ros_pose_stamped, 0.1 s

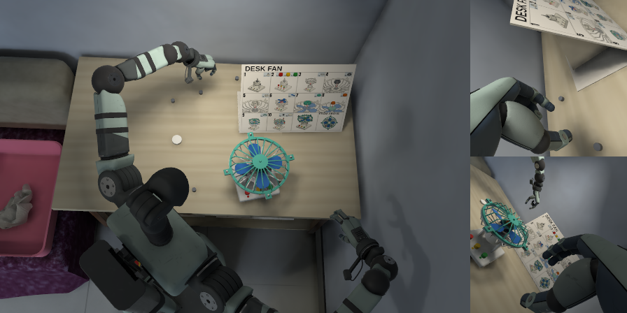R 458 -328 310, 14 36 -92, 33 86 39, 52, tips 13 7 105, 20 72 105, 6 72 105, -8 34 55. L 581 387 185, -3 1 -100, -94 35 3, 20, tips 13 -16 104, 13 -61 105, 5 -37 62, -9 -34 55. Base. Camera -7 -260 1580, 29 23 -93, 71 -70 5
right_pose: {position: {x: 0.4577, y: -0.3277, z: 0.3103}, orientation: {x: 0.179, y: 0.964, z: 0.195, w: 0.034}}
right_gripper: {position: 0.0524}
right_thumb: {thumb_x: 0.0128, thumb_y: 0.0067, thumb_z: 0.1047}
right_index: {index_x: 0.0200, index_y: 0.0716, index_z: 0.1053}
right_middle: {middle_x: 0.0057, middle_y: 0.0719, middle_z: 0.1054}
right_ring: {ring_x: -0.0082, ring_y: 0.0337, ring_z: 0.0554}
left_pose: {position: {x: 0.5806, y: 0.3865, z: 0.1847}, orientation: {x: 0.572, y: -0.820, z: -0.011, w: 0.011}}
left_gripper: {position: 0.0204}
left_thumb: {thumb_x: 0.0130, thumb_y: -0.0157, thumb_z: 0.1044}
left_index: {index_x: 0.0127, index_y: -0.0607, index_z: 0.1052}
left_middle: {middle_x: 0.0052, middle_y: -0.0366, middle_z: 0.0622}
left_ring: {ring_x: -0.0085, ring_y: -0.0341, ring_z: 0.0554}
base: {forward: 0.0000, left: 0.0000, turn_left: 0.000}

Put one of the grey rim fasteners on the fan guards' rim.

right_pose: {position: {x: 0.4577, y: -0.3279, z: 0.3102}, orientation: {x: 0.179, y: 0.964, z: 0.195, w: 0.034}}
right_gripper: {position: 0.0522}
right_thumb: {thumb_x: 0.0131, thumb_y: 0.0066, thumb_z: 0.1047}
right_index: {index_x: 0.0200, index_y: 0.0717, index_z: 0.1056}
right_middle: {middle_x: 0.0057, middle_y: 0.0721, middle_z: 0.1054}
right_ring: {ring_x: -0.0082, ring_y: 0.0339, ring_z: 0.0546}
left_pose: {position: {x: 0.5882, y: 0.4170, z: 0.1329}, orientation: {x: 0.600, y: -0.800, z: -0.007, w: 0.003}}
left_gripper: {position: 0.0200}
left_thumb: {thumb_x: 0.0130, thumb_y: -0.0171, thumb_z: 0.1044}
left_index: {index_x: 0.0130, index_y: -0.0623, index_z: 0.1050}
left_middle: {middle_x: 0.0052, middle_y: -0.0370, middle_z: 0.0625}
left_ring: {ring_x: -0.0085, ring_y: -0.0344, ring_z: 0.0557}
base: {forward: -0.0001, left: 0.0000, turn_left: 0.000}
